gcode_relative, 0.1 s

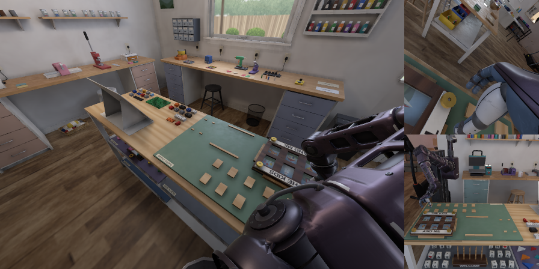R 23 -534 96, 0 0 -100, -99 -11 0, 54, tips 8 -1 104, 20 66 105, 5 66 105, -8 34 55, -18 33 49. Base. Camera 115 -58 563, 59 -48 -65, -63 -77 0

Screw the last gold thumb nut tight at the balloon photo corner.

G91 G1 X-0.7 Y11.4 Z3.2 A-0.4 B0.1 C-2.0 S41.4
M100 (thumb) 0.7 1.0 0.5
